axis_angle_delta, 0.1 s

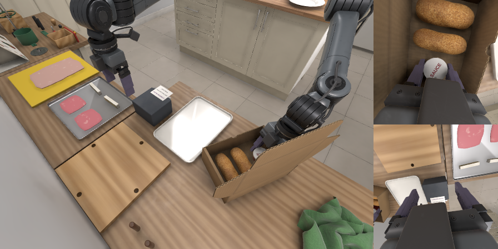R 538 -163 1069, 0 0 -100, 0 -100 0, 94. L 359 299 899, 27 -14 -95, -45 -89 0, 54. Base. Camera 735 304 1446, -45 -41 -79, -66 75 -1

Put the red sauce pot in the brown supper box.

right position: 0.0 0.0 0.0
left position: -0.1 -0.1 -1.1; rotation: -0.78 -0.62 0.04 0.4; gripper: 6.6
